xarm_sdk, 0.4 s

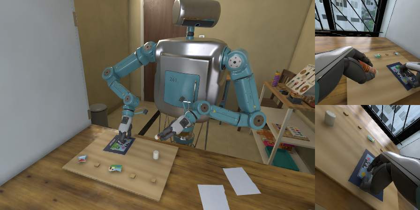R 386 -178 770, 0 0 -100, 97 22 0, 8, tips 17 30 106, 18 63 107, 6 43 74. L 360 26 877, 18 -72 -67, -97 -24 0, 16, tips 15 -31 124, 24 -61 125, 6 -62 125. Base. Camera 925 339 1299, -79 -48 -39, -53 85 3
right.set_servo_cartesian([386.0, -178.2, 769.6, -179.9, 0.1, 103.0])
right.set_gripper_position(71)
right.move_thumb(17.2, 29.8, 106.2)
right.move_index(17.9, 62.5, 106.9)
right.move_middle(6.4, 43.2, 73.6)
left.set_servo_cartesian([360.1, 25.9, 877.0, 179.8, -47.9, -75.9])
left.set_gripper_position(140)
left.move_thumb(15.0, -30.6, 123.6)
left.move_index(23.9, -60.9, 125.3)
left.move_middle(6.3, -61.9, 125.1)
base.move(0.0, 0.0, 0.0)

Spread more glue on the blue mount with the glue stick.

right.set_servo_cartesian([386.5, -177.1, 772.2, -179.8, 0.1, 103.0])
right.set_gripper_position(79)
right.move_thumb(18.2, 30.2, 106.8)
right.move_index(17.0, 65.2, 108.9)
right.move_middle(6.4, 43.3, 73.7)
left.set_servo_cartesian([360.1, 26.0, 877.1, 179.8, -47.9, -75.9])
left.set_gripper_position(7)
left.move_thumb(17.5, -53.7, 115.5)
left.move_index(21.4, -48.4, 121.5)
left.move_middle(6.0, -50.7, 120.0)
base.move(0.0, -0.2, 0.0)
